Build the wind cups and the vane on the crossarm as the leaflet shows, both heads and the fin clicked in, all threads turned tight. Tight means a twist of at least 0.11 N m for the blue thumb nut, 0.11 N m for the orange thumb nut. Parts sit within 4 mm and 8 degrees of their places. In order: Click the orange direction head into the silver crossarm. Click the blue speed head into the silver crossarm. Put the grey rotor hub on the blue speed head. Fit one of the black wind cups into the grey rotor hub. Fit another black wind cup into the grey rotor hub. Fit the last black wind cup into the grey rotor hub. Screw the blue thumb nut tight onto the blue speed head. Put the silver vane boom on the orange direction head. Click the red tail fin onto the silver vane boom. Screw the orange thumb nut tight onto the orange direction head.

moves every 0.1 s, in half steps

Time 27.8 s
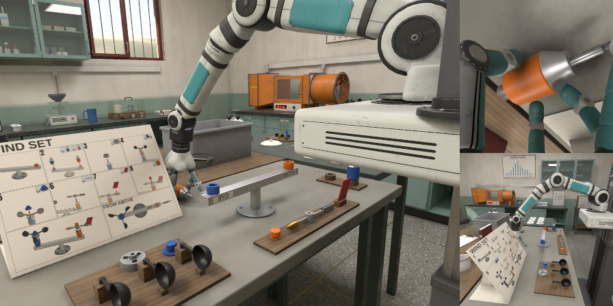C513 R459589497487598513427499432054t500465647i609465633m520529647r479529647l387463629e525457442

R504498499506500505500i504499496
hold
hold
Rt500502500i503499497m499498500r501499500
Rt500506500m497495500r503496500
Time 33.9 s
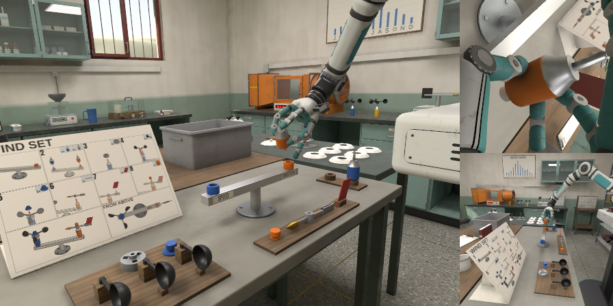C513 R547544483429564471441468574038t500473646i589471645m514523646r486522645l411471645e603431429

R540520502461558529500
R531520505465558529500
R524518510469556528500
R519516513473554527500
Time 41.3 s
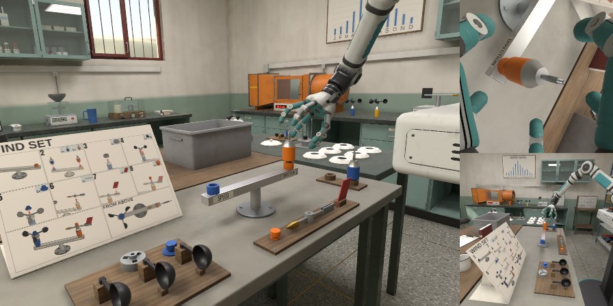C513 R560540491437574476446480582120t500430647i562480647m539554647r461554647l438480647e610429428

R480474502529442466500t500507500i489504500m494491500r506491500l511504500
R479474500529444466500t500508500i489504500m493491500r507491500l511504500
R479474500531446465500t500508500i489504500m493491500r507491500l511504500
R480476498532450467500t500508500i489504500m493491500r507491500l511504500
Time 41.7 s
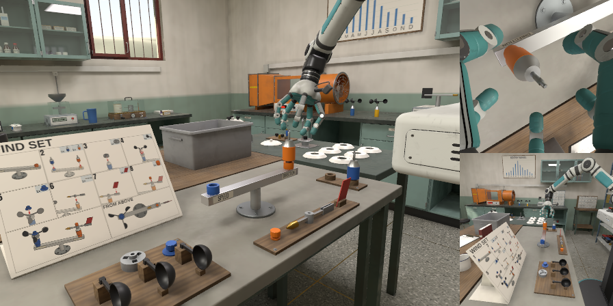C513 R557535491470592476413484547096t500440647i549484647m531543647r468544647l451484647e600425423

R483478499532456469500t500508500i494502500m493491500r507491500l510503500
R485480498531460472500t500509500i495501500m497496500r503496500l505501500
R487482498528464477500t500510500i496501500m497496500r503496500l504501500
R489486497525470480500t500511500r502497500
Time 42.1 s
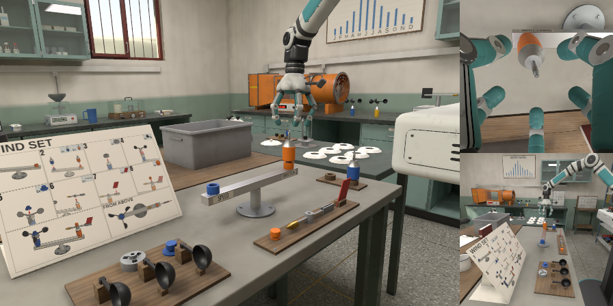C513 R554531492493600492401495516077t500451647i543486647m526536647r473537647l458486647e593420415

R491488498520478483500t500505499i491503498m494492498r506492498l509503498
R495492497512488490500t500518494i474509490m484477490r517477490l526508490
Rt500502500i501500500m501500500r499500500l499500500
Rm505507502r495506502
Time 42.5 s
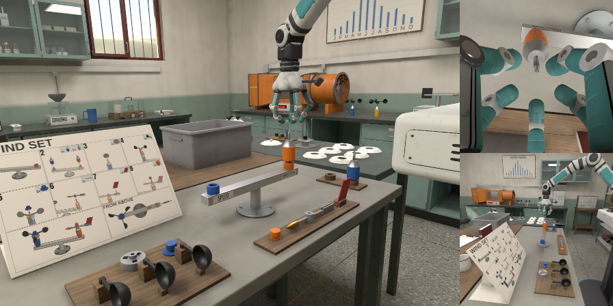C513 R553530492500600500400500508052t500462645i531490644m519526644r481526644l470490644e591418412

hold
hold
hold
R504498499
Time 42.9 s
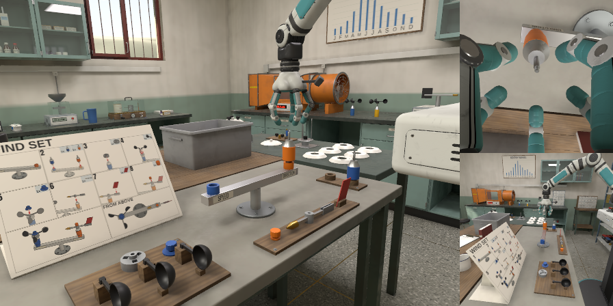C513 R553530492500600500400500508069t500457647i541487646m525535646r475534647l460487646e591418412

R506500498
hold
hold
hold
R502512499t500504500i497501500m498498500r502497500l503501500
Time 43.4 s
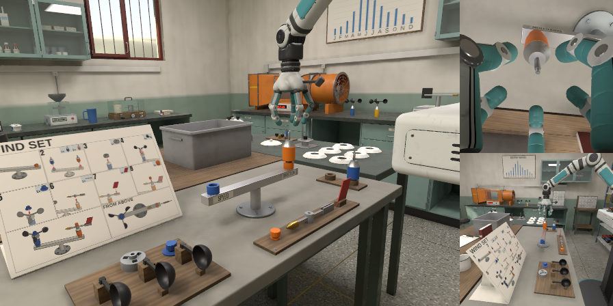C513 R553531492500600500400500508070t500457647i541487646m525535646r475534647l460487646e591418412

R502532499t500505500i496501500m497496500r503496500l504501500
R500558500i496501500
R499576498t500509498i488504497m493490497r508490497l512504497
R499580498t500501500i499500500m500499500r501500500l500500501
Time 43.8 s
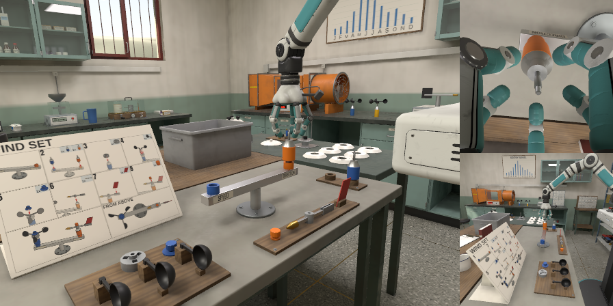C513 R553543492500600499400500508057t500463646i535489646m522530646r478529646l465489646e589423416

R502570499i501500501m501501501l499500501
R502550499t500496501
R502530499
R501514498
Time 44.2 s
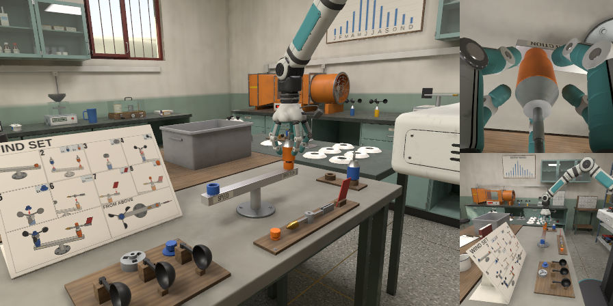C513 R553554492500600499400500508059t500463647i536489647m522530647r478530646l465489647e587428421

hold
hold
Rt500502500i498500500m499498500r500499500l502501500
Rt500506500i494502500m496495500r503496500l505502500
Rt500509500i491503500m495493500r505493500l508503500
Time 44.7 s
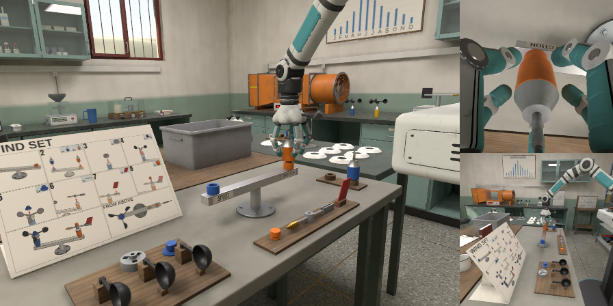C513 R553555492500600500400500508057t500464647i534489647m521529647r479530646l466489647e587428421

Rt500510500i489503500m493491500r506491500l510503500
Rt500505500i494502500m496495500r506491500l505501500
Rt500505500i494502500m496495500r503496500l506501500
Rt500502499i498501499m498498499r501499499l502501499
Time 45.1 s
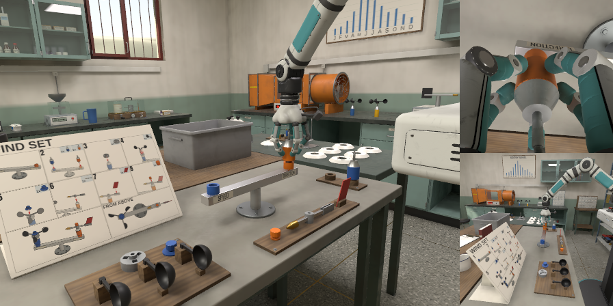C513 R553555492500600500400500508039t500473647i526492648m516522648r484523647l474491647e587428421

Rt500517491i477508487m486480487r513481487l523508487
Rt500530481i460513470m476466470r524467471l539513470
Rt500528482i462512471m477468471
R502498499t500525485i465511475m478470475r521470476l535512476
R502506499t500526484i465511473m478470473r521469474l536512474
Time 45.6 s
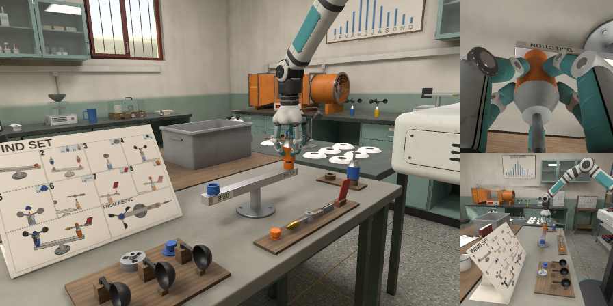C513 R553556492500600500400500508035t500475645i523493646m515520646r485522646l475492646e587428421

R502516501498500501500t500527483i464512472m477469472r522468473l537512473
R502524501t500529482i462512470m476467469r523466470l539513470
R502530499498500501500t500533477i458514464m473463463r526463463l544515463
R502524499498500501500t500536473i454514457m472461456r528460456l547516456
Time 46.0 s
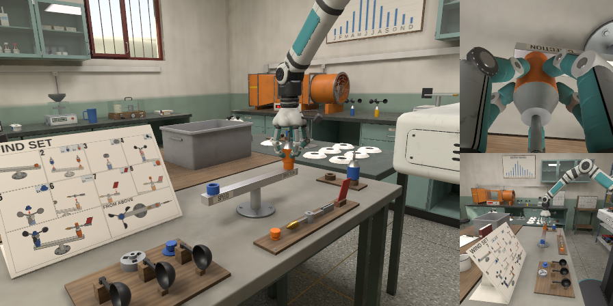C513 R553558492500600499400500508034t500475645i523493645m515520645r485521645l476492645e586430422

Rt500537471i453515453m471460453r529459454l548516453
R502514499t500537471
R502506499
R502500499
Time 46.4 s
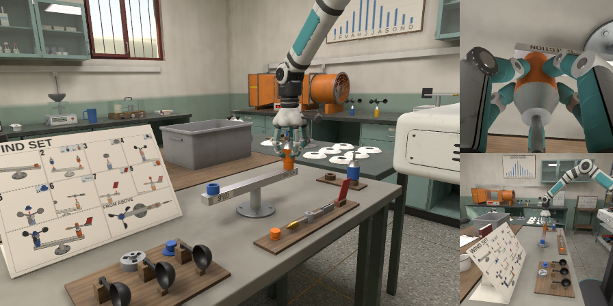C513 R553558492500600498400500509034t500476645i523493645m514520645r485521645l476492645e587430422

R502494499
hold
R502494499
hold
Rt500533476i457514461m473462461r527462462l544514461
Rt500524485i466511476m479471476r521471477l534511476
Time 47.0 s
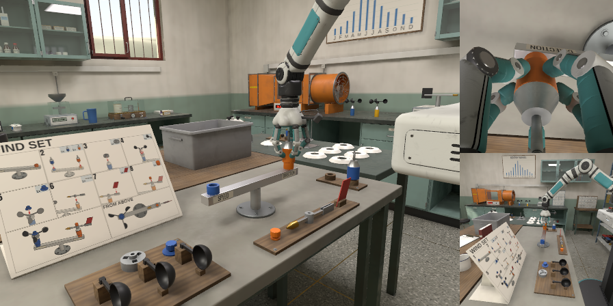C513 R553558492500600498400500508034t500476645i523493645m515520645r485522645l476492645e587430422

Rt500509496i487504494m492489494r508489494l513504494
R502494499t500500499i499500500m500499500r500499500l501500500
Rt500500499i500500499m500500499r500500499l500501500
Rt500500499i500500499m500500499r500500499l500500499
Rr500500499l500500499
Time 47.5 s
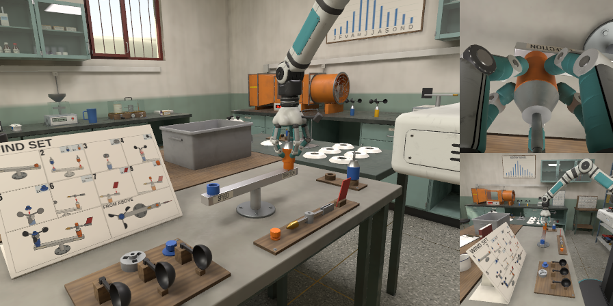C513 R553557492499600498400500508040t500473645i526492646m516523646r484524646l473491646e587430422

Rt500498500i501500499m501501499r499501499l498500499
Rt500493501i507498500m504506500r496505500l494498500
Rt500489501i511496500m506508500r494507500l491497500
Rt500492501i509497501m505507501r496505501l493498501
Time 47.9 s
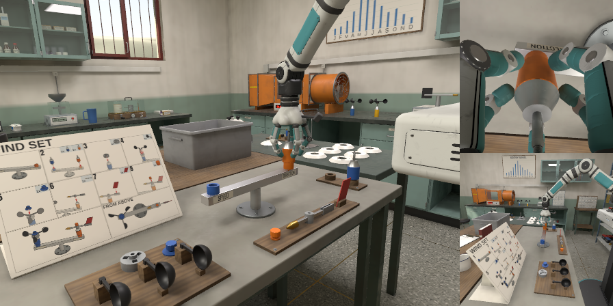C513 R553557492499600498400500508054t500465646i533490646m520528646r479529646l467489646e587430422

Ri504498501m502503501
hold
R501496498
R501484498
R502464499t500498500i502499500m501502500r499502500l498499500
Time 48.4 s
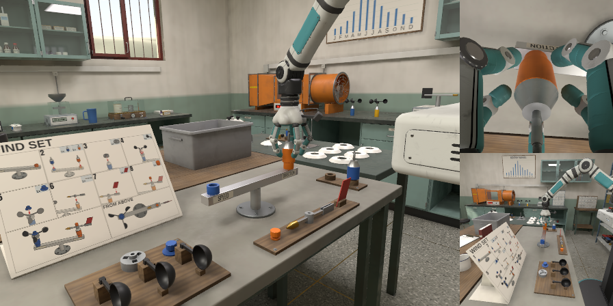C513 R553556492499600498400500508058t500463646i535488647m522530647r478530646l465489647e587429421

R504432499t500494500i506498500m504505500r496505500l494498500
R510404499502500501500
R531392505519500507500
R555398510536500514500
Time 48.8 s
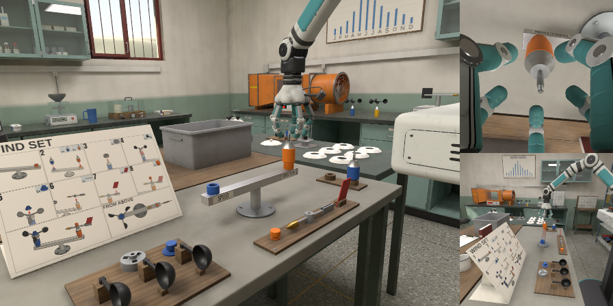C513 R555537493497600504400497508069t500457646i540487647m525534647r475534646l460487647e592418413

R585422518544500514500
R609452528547500511500
R622482536539502503500
R624504538526502496500
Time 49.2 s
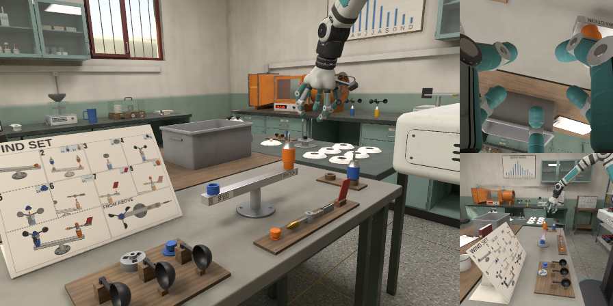C513 R577525500489593536401487506070t500457646i541486647m525535647r475535646l459487647e605406399

R622522538508502491500
R620532539490502488500
R614548539473502487500
R603566536461502489500
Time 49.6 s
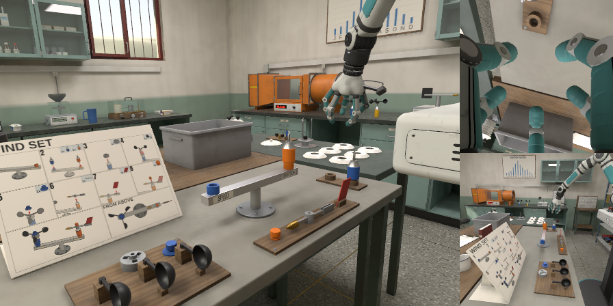C513 R604533509496595531400494507070t500457646i541486647m526535647r475535646l459487647e612411409

R575580527454502493500
R547588517455500497500
R523572506470500499500
R506546500
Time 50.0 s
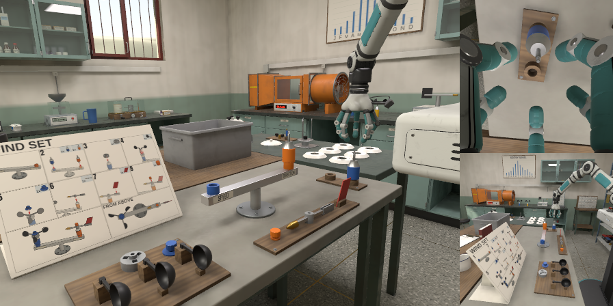C513 R616551513499600500400499508070t500457646i541486647m526535647r475535646l459487647e616429428

R499520496
hold
R499500496
hold
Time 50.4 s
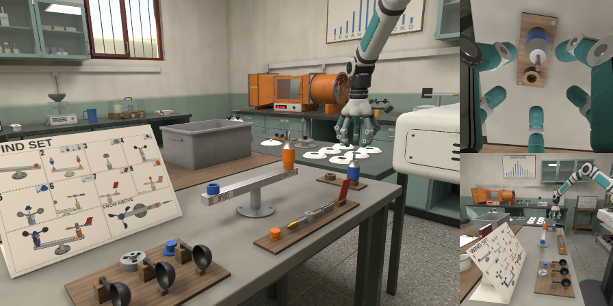C513 R616554512500600500400500508070t500457646i541486647m526535647r475535646l459487647e616431430

hold
hold
R499496498
R498496499
hold
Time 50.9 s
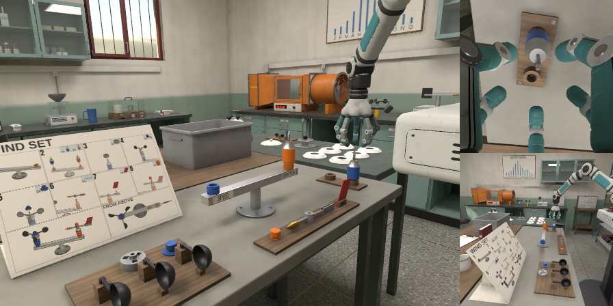C513 R615554512500600500400500508070t500457646i541486647m526535647r475535646l459487647e616431430

hold
hold
R501512496t500502500i497501500m498497500r501498500l503501500
R501532496t500504500i495502500m497496500r503497500l505501500
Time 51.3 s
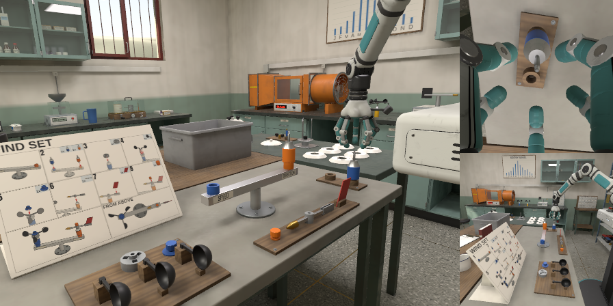C513 R615556512500600500400500508068t500458646i540487647m525534647r475534646l460487647e616432430

R501560496498500499500t500504500r503497500
R501580496t500503499i495502498m496495498r503496499l505502498
R501584496t500514495i480507492m487482492r512483493l520507492
R501574496t500501500i500500501m500500501r500499500l500500501
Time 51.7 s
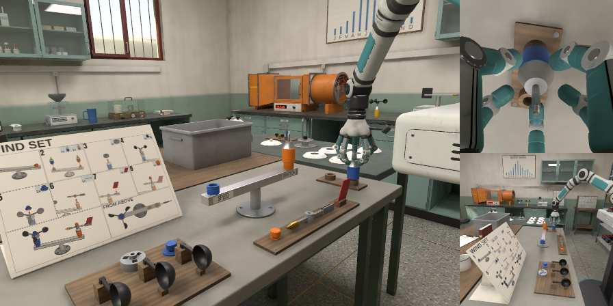C513 R615573512500600499400500508044t500468644i527491643m517523643r482524643l473491643e616441436

R501554496t500506499i491503498m495493498r505492498l509503498
R501534496t500495503i506498504m504505504r497505504l493498504
R501514498t500501502i500500502r500500503
Rt500503502i498500502m503504502r502498502
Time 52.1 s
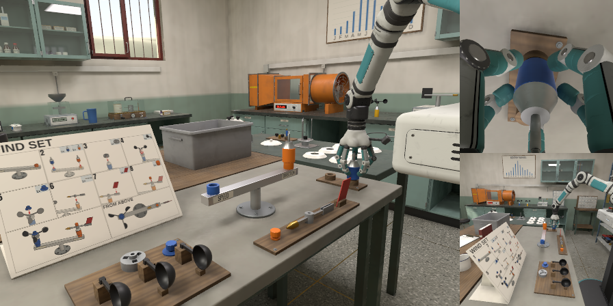C513 R615580511500600499400500508050t500466646i530491646m519526647r481526647l468490646e616446439

Rt500509500r505493500
Rt500508500i495501500r503495500
R499498498i495502500r500499500
Rt500507497i490504496m493491496r507490495l511503496
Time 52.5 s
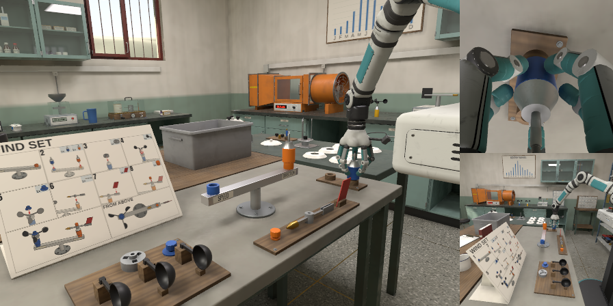C513 R615580512500600499400500508043t500473647i525492647m520527647r483523648l467490647e616446439

Rt500522487i470510480m479472482r521471478l533510482
Rt500529480i462512469m475466472r527464466l540513472
Rt500527482i463511471m479472477l534511477
R499494498i464511472l533511477
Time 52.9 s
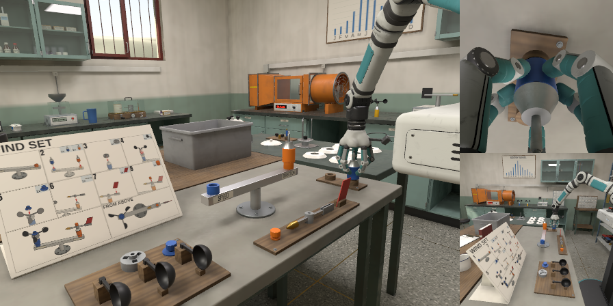C513 R615580512500600499400500508035t500476645i522493645m515520644r485522646l475492644e616446439

R499480498t500529480i461512467m477469472r527461462l537512473
R499462498t500533476i457514461m474466466r529459455l540513467
R499436496t500535472i455514455m472464460r530457448l543514461
R491414492500502500500
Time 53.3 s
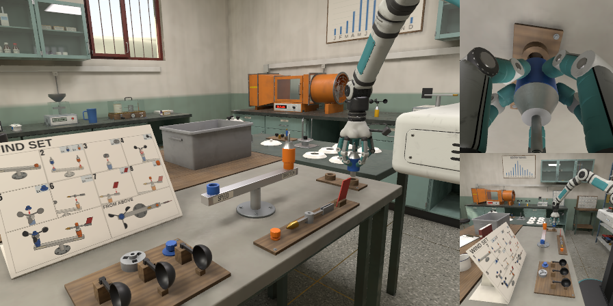C513 R615570511500600499400500508034t500477645i522493645m515520644r485522646l475492643e616441436

R471396482500510500500l543514462
R451392469500516500500t500535473i455514456r530456449
R428402457500522500500
R412420445500528500500
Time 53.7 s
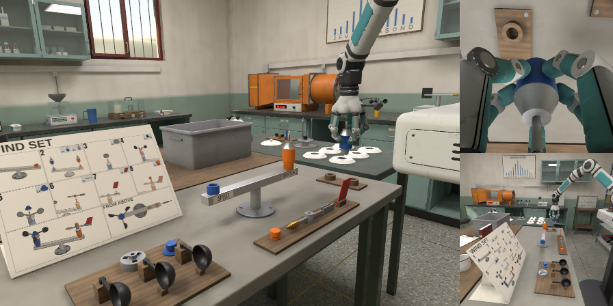C513 R602549504500600500403500522034t500477644i522493645m515520644r485522646l475492643e611426425

R402440438498532501500
R395452438498534501500
R393464436500536500500
R390472433500536500500
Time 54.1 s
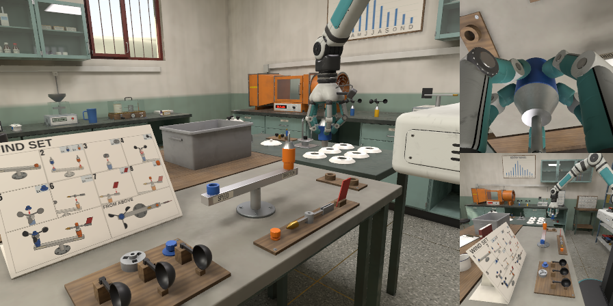C513 R579539490501600500412501547034t500477644i522493645m515520644r485522646l475492643e602416413

R390480433499536502500
R390486433499538502500r530456447l543515462
R390490433500538500500
R390492433500536500500
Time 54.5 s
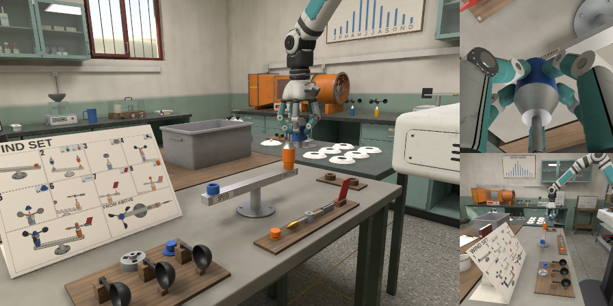C513 R554537475501600500429501570034t500477644i522493645m515520644r485522646l475493643e593412405

R390494433499536502500
R390494433499538502500
R390494433499538502500
R390496433501536502500
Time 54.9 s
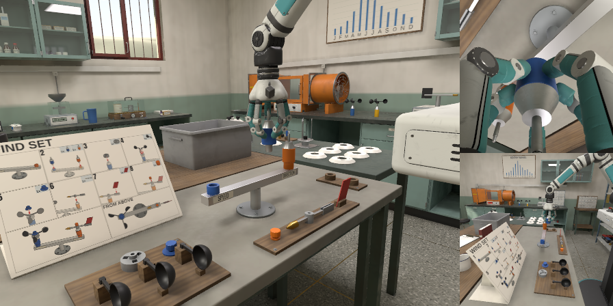C513 R529536461501600500451500587034t500477644i522493645m515520644r485523646l475493643e584412399

R390496435500536500500t500534474i455515457m471465460r529456447
R392496434498538501500
R392500434499538502500
R395506438501536502500r529456449
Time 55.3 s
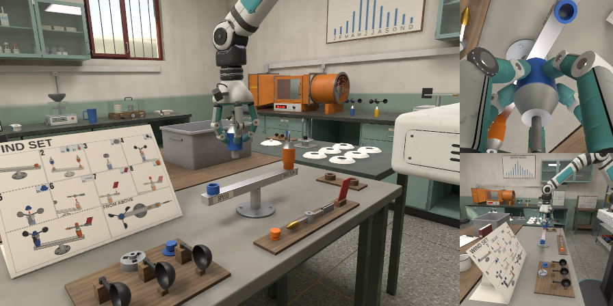C513 R505536446501600500478500598034t500477644i522494645m515521644r485522646l475492643e573416394

R413520447501528502500
R438532460499522502500
R469536480499512502500
R492530494
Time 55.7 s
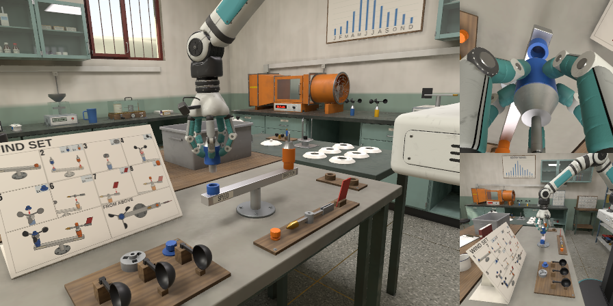C513 R493543439501600500491501600034t500477644i522494645m515521644r484522646l475492644e563422393

R504516499
hold
Ri456514458r529456448l543516462
R502496501
R502498501
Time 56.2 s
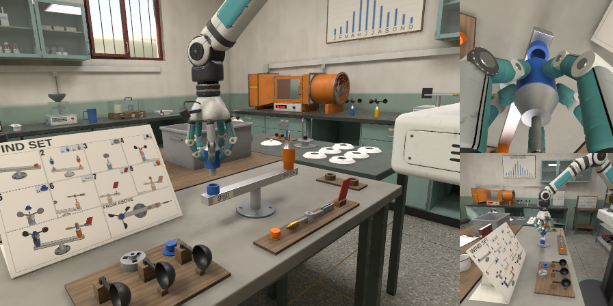C513 R493545439500600500491501600034t500477644i522494645m515521644r484522646l475493644e563423394

R502508501502502499500
R501520502504502501500
R501528502
R502530501
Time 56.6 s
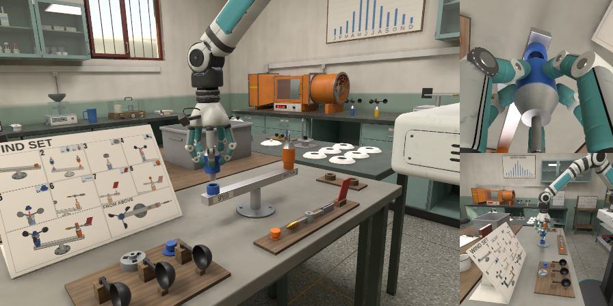C513 R492549439500600501492499600034t500477644i522494645m515521644r484522646l475493644e561425395

R502530501
R502526499
R504524499
R504528499
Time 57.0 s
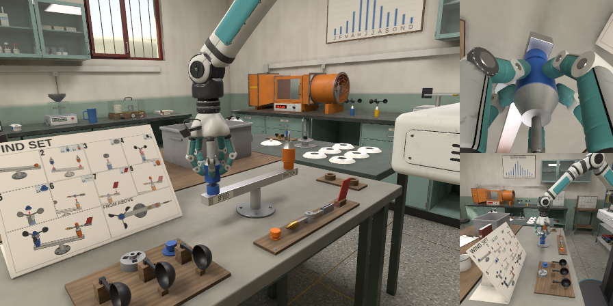C513 R492556439500600501492499600034t500477644i522494645m515521644r484522646l475493643e559428396

R502528501
R504530499t500535473i455514456m474463461r531458452l544513461
R502526499
hold
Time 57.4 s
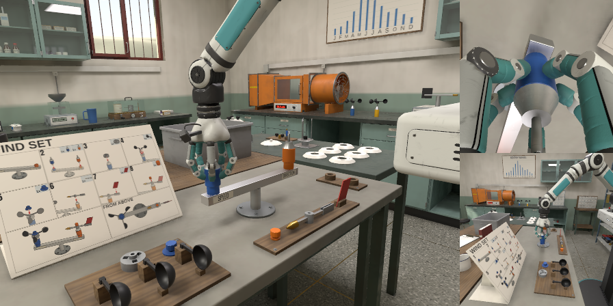C513 R492558439500600502492498600034t500477644i522494644m515520643r484522646l475492643e558429397

R504514501
R504506501
R502500501
R502494499
